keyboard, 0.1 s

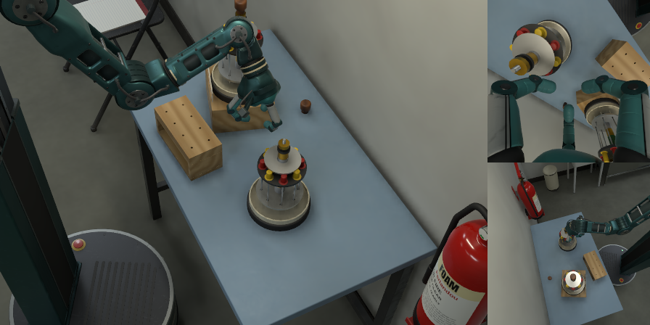R 52 1232 1101, 4 100 2, -60 1 80, 44, tips 0 -30 137, 26 15 136, -26 15 137. Base. Camera 1503, 1 79 62, 100 -1 0

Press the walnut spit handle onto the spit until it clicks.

> a10 f6 q3
